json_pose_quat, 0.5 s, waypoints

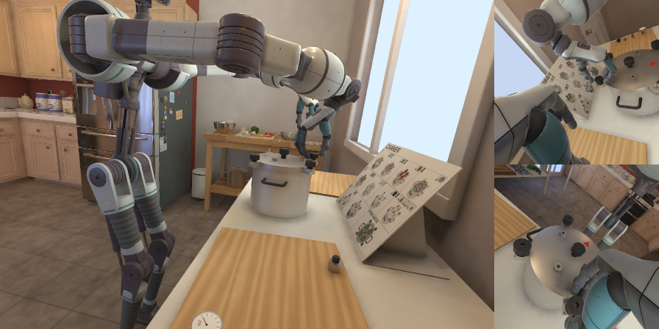R 727 9 1068, 16 4 -99, -97 -15 -17, 36, tips 21 30 154, 34 86 154, 9 86 154. L 691 254 1149, -1 0 -100, -62 78 0, 37, tips 21 -19 154, 21 -97 155, 9 -55 93. Base. Camera 646 -895 1213, -18 96 -24, 98 20 8
{"right": {"position": [0.727, 0.009, 1.068], "rotation": [0.068, -0.756, 0.650, -0.050], "gripper": 0.036, "thumb": [0.021, 0.030, 0.154], "index": [0.034, 0.086, 0.154], "middle": [0.009, 0.086, 0.154]}, "left": {"position": [0.691, 0.254, 1.149], "rotation": [0.004, 0.330, -0.944, 0.000], "gripper": 0.037, "thumb": [0.021, -0.019, 0.154], "index": [0.021, -0.097, 0.155], "middle": [0.009, -0.055, 0.093]}, "base": [0.000, 0.000, 0.000]}

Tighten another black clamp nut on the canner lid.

{"right": {"position": [0.727, 0.008, 1.070], "rotation": [0.072, -0.892, 0.444, -0.038], "index": [0.034, 0.086, 0.155]}, "left": {"position": [0.691, 0.253, 1.150], "rotation": [0.004, 0.330, -0.944, 0.001], "gripper": 0.036, "index": [0.021, -0.096, 0.155], "middle": [0.009, -0.054, 0.093]}}
